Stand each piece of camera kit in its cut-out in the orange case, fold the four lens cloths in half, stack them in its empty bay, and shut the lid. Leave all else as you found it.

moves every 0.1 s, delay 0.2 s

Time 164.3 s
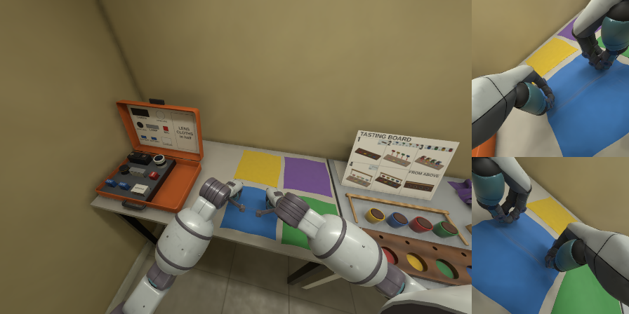C545 R539670336500600499504501600000t521553654i529567656m506561654e630632241 L499669346500600499462499408000t524437649i530421654m506442652e424656239 E495545

R500500500t500502499i500496499
Ri500497499 Li500501500m500498501
Rt500502499 Lt498506501i500503500m500498501
Lt498512501i500512500m500492501
Rt500493501i500506501m500509502 Lt498514501i500508500m500488501
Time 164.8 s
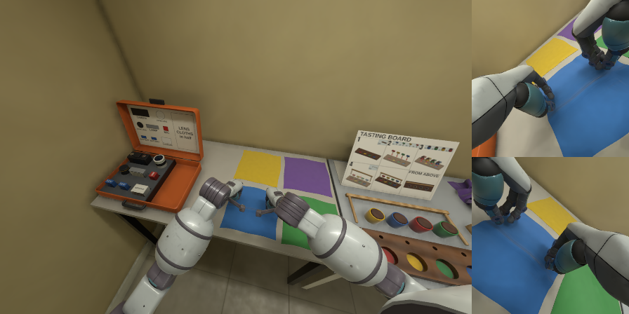C545 R539669336500600499504501600000t521551654i530566655m506564654e630632241 L499669346500600499462499408000t523445652i530417654m506437654e424656239 E495545

Rt501479502i500527502m500526503 Lt499514501i500501500m500487500
Rt501462501i501540501m500539501 Lt500512501i500493500m500488500
Rt501460499i500539498m500538498 Lt500512500i500490500m500488500
Rt500470498 Lt501511500i500490500m500488500
Ri499511498m500513498 Lt501511500i500489500m500489500
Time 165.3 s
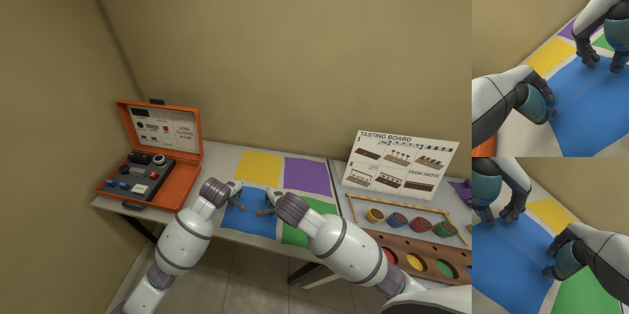C545 R539669336500600499504501600063t522518655i531602657m505601656e630632241 L499669346500600499462499408026t521465653i530419655m505419654e424656239 E495545

Lt501511500i500489500m500489500
Lt500511500i500489500m500489500
Lt500512500i500489500m500489500
Lt500512500i500489500m500489500
Lt500512500i500489500m500489500
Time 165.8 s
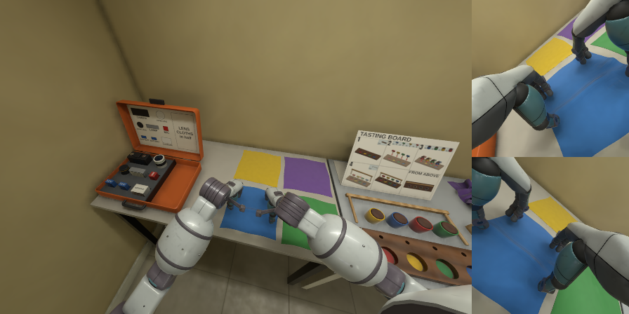C545 R539669336500600499504501600091t521502653i530613655m505613654e630632241 L499669346500600499462499408063t521484653i530400655m505400654e424656239 E495545

Lt500511500i500489500m500489500
Lt500508500
hold
hold
hold
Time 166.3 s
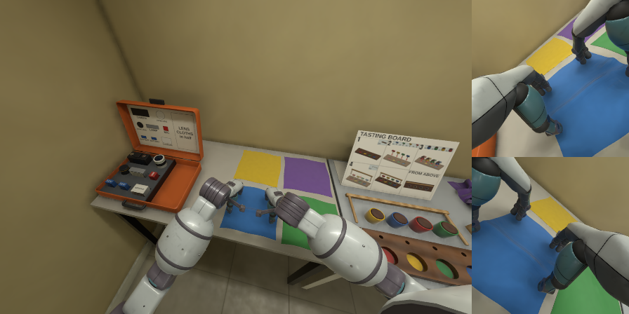C545 R539669336500600499504501600091t521502653i530613655m505613654e630632241 L499669346500600499462499408089t521497653i530388655m505388654e424656239 E495545

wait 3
R500502500 L500502501
R500504500 L500504501
R500506500 L500506501
R500507500 L500507500
R500508500 L500508500
R500508500 L500508501
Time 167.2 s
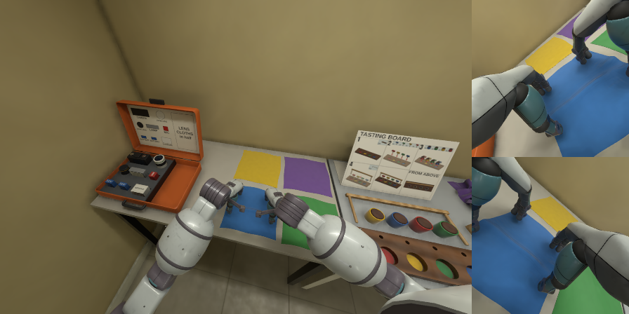C545 R539672336500600499504501600091t521502653i530613655m505613654e629633240 L499671346500600499462499408089t521497653i530388655m505387654e424656238 E495545

R500506501 L500507501
R500504501 L500505501
R500502500 L500503500
R500501500
R500501500
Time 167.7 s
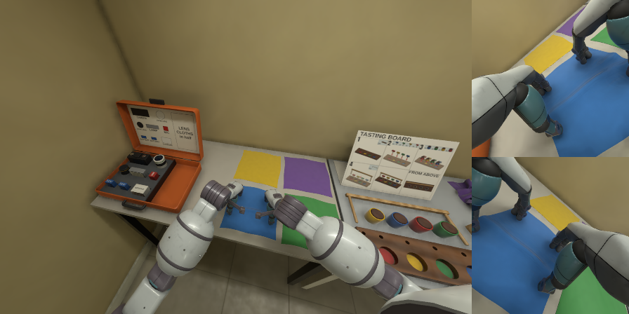C545 R539674337500600499504501600091t521502653i530613655m505613654e629633239 L499674346500600499462499408089t521497653i530388655m505387654e423656237 E495545

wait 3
L500501500
R500502500 L500503500
R500504500 L500504500
R500505500 L500505500m501499500
R500505499499500500500 L500505500499500500500
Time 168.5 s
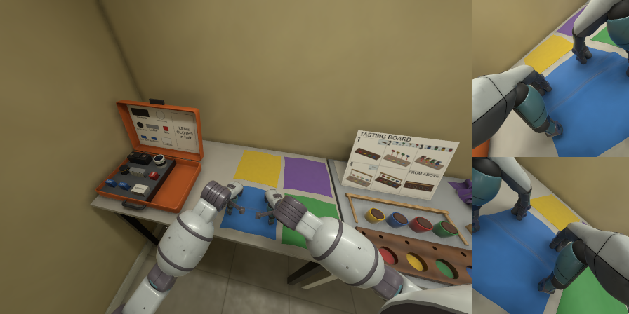C545 R539675337500600500504500600090t521502653i530613655m505613654e629633239 L499674347500600500462500408089t521497653i530388655m505388654e423656237 E495545

Rm501500501 Lm501498501
Li499499500
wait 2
R500504500t500502500i500496500m500496501 Lt500497500i500503500m500504500
Rt500506500i500493500m500492501 L500504500t500493500i500507500m500507500
Rt500509500i500490500m500489501 Lt500490500i500510500m500511500
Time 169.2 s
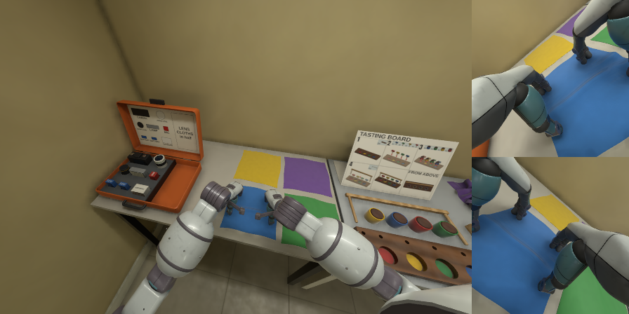C545 R539675337500600500504500600090t521503653i530613655m506614654e629633239 L499675347500600501462501408090t521497653i530387655m506387654e423656237 E495545

R500504500t500511500i500489500m500499500 Lt500488500i500512500m500512500
Rt500511500i500489500m500501500 Lt500488500i500512500m500512500
R500503500t500511500i500488500 Lt501488500i500499500m500512500
Rt500511500i501500500 Lt501489500m500512500
R500504500t500510500i500501500 L499504500t501489500m500502500
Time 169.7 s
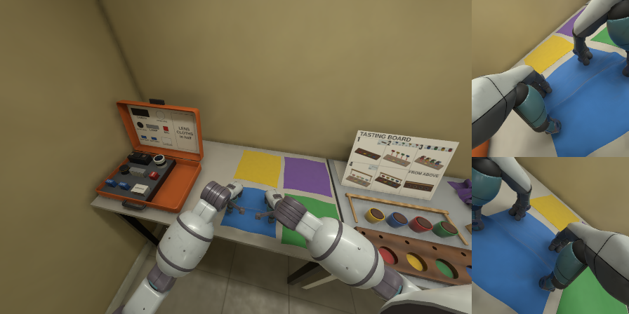C545 R539675337500600500504500600074t521512653i530602655m506612654e629633239 L499674347500600500462500408070t521487653i530394655m506399654e423656237 E495545

Rt500510500i500503500 Lt500496500i500501500m500501500
Rt500502500i500497500m500498500 Lt501493499i500509500m500504499
Rt501511498i500489499m500494500 Lt501483497i500516499m500508498
Rt502521496i500482498m500490499 Lt502475496i500521499m500512498
R500503500t502526495i500479497m500489499 Lt502477496i500521498m500511498
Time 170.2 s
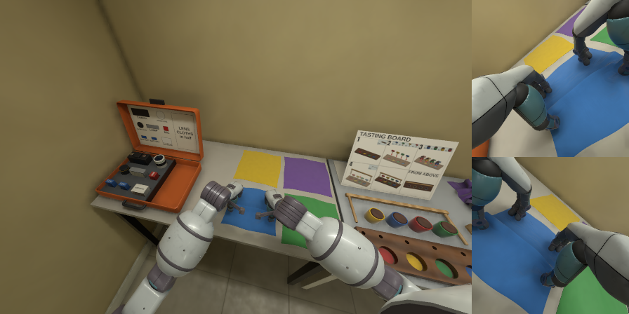C545 R539675337500600499504501600063t522521653i530600654m506610654e629633239 L499674347500600500461500408050t522472652i530398654m506405653e423656237 E495545

Rt501521496i500481497m500489499 Lt501484497i499520498m500510499
R500502498t501514497i500483497m500489499 Li499517497m500509499
Rt500509498i500489498m500489499 L499503498t499500501i500510499m500507501
Rt500503500i500495500m500491500 Lt499505502i500505500
Rt499496502i500500501 Lt499508503i500501501
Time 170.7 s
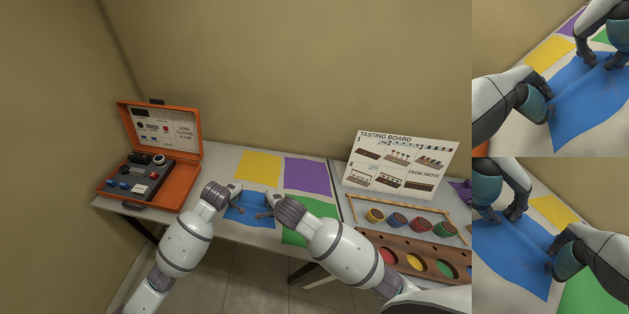C545 R539675337500600499504501600018t524548648i530576651m506596653e629633239 L499675347500600500462500408015t523453649i529416653m506418652e423656237 E495545

Rt499493503i500502502 Lm500502500
Rt499492503i500503502 Lt499505502m500501501
Rt499493503i500503502m500498501 Lt500504502
Rt499494502 Li500500501
Lm500501500
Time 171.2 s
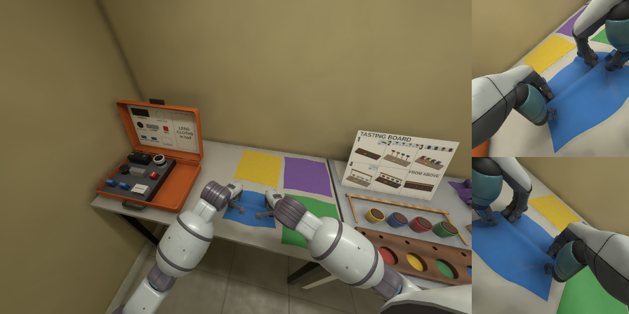C545 R539675337500600499504501600024t522541651i530576653m506594654e629633239 L499674347500600500462500408023t522461652i530416654m506421654e423656237 E495545

Rm500498500 Lt500502500
Rt500498501i500502501 Lm500501500
Rt500503500i500499500m500496500 Lt500496499i500504499m500503500
Rt501511497i500493498m500493499 Lt501487497i500509498m500505499
Rt502521493i500487496m500490498 Lt502478493i500515496m500508497
Rt502521493i500487496m500489498 Lt502479493i500517495m500508497
R500503499i500491497m500491498 Lt501485495i500514496m500506498
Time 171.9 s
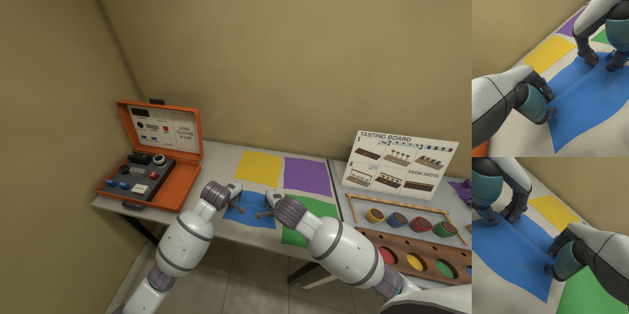C545 R539675337500600499504501600012t522548650i530571652m506590654e629633239 L500675347500600500462500408008t523451650i530420654m506426653e423656237 E495545

Ri500491497m500492498 L499501499m500504499
Rt502513495i500490497m500494498 Li500510497m500504499
Ri499489497m500496499 Lt501491496i499511497m500504499
Rt502514495 Lt501490496i499512496m501505499
Ri499488496m500497500
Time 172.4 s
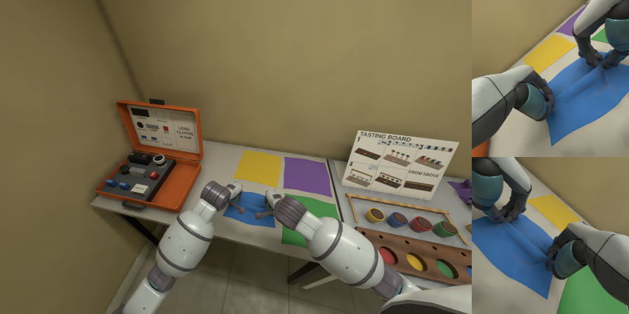C545 R539675337500600499504501600003t522551649i530570652m506580652e629633239 L499675346500600499462499408000t524444648i530426653m506431652e423656237 E495545

Rt502515494m500497500 Lt501489496i500512496m500505499
Rt502516494i500487496m500496500 Li500513496
Lt501488495m500505498
R501501500i500487495 L500500500i499514496m501505498
R501499500t502518494i499486495m500496499 L500498500t501487495m501505498
R501495500 L500494500
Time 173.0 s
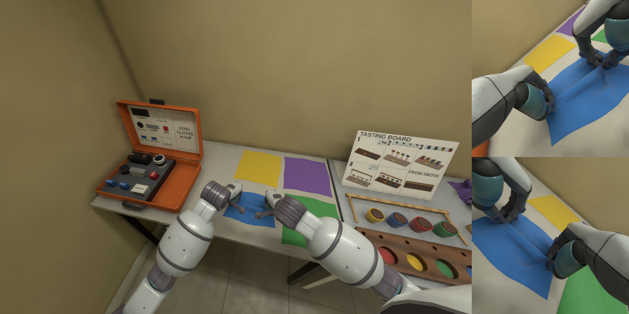C545 R539675337500600499504501600002t522551650i530569653m507579653e629633239 L499675347500600499462499408000t524444649i530427653m506433653e423656237 E495545

R501491500t502518493m500496499 L500490500t501486495i500514495m500506498
R501487500t502519492i500484494m500496499 L500487500t501485494
R500486500 L500486500
R500485500i500483493 L500485501i499515494m500507497
R500485500m500498499 L500485501
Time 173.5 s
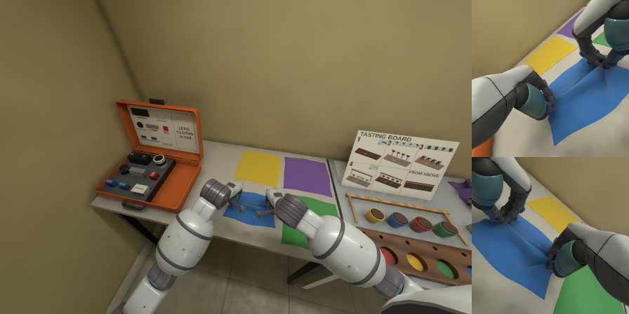C545 R539671337500600499504501600000t522552651i530570654m506575652e629633240 L499670346500600499462499408000t524444650i530427654m506433653e424656239 E495545

R501484501 L500485500
R501485501 L500485499
R500484500 L500484500
R500485500 L500484500
R501485500 L500485500
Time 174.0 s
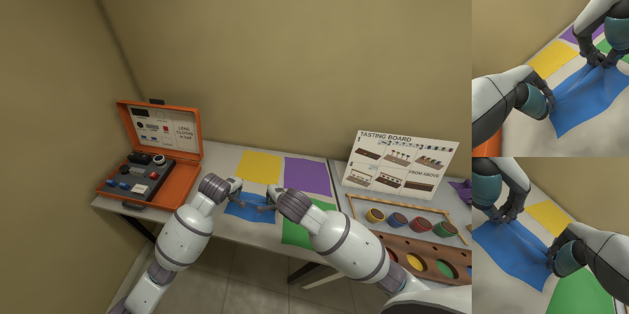C545 R539663337500600499504501600000t522553651i530570654m506574652e629632243 L499662346500600499462499408000t523444650i530427654m505434653e424655243 E495545

R501485501500501500500e502497508 L500485500
R500484500 L500485500
R500484501 L500485501
R500485500 L500485501e496496514
R500484500 L500484500e486491519
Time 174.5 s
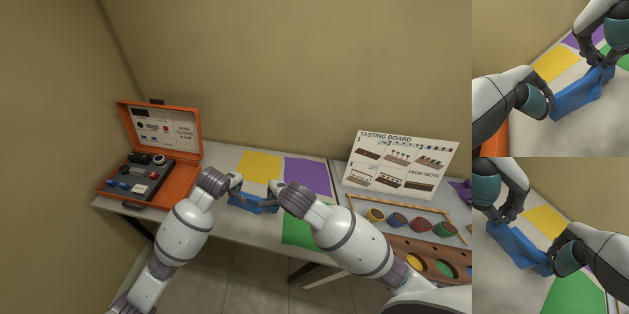C545 R539654337500600499505501600000t522553651i530570654m506574652e629631247 L499654346500600499462499408000t523444650i530427654m505434653e426654247 E495545

R500485500 L499485500e484491519
R500486501 L499487500e492493514
R501491500 L500491500499500500500
R501492500 L501492500
R501495500 L500495500
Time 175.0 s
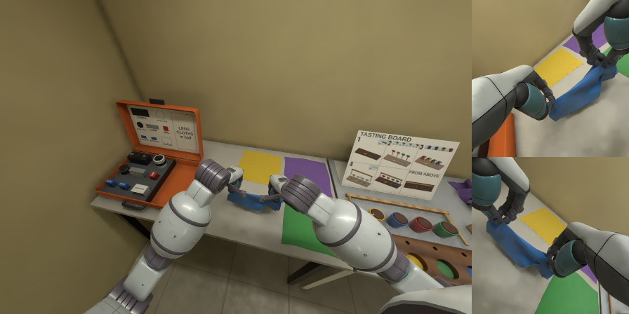C545 R540647337500600499505501600000t522553651i530570654m506574652e629630250 L499647346500600499462499408000t523444650i530427654m505434653e421651254 E495545

L500498500
R500499500
hold
hold
hold
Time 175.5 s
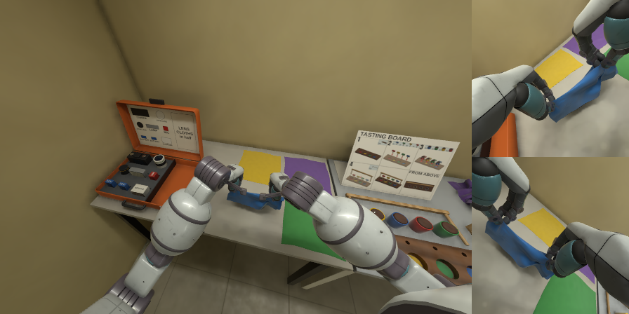C545 R540645337500600499505501600000t522553651i530570654m506574652e629630251 L499645346499600499462499408000t523444650i530427654m505434653e422651255 E495545

hold
L499500500
hold
R500500500
L500500500
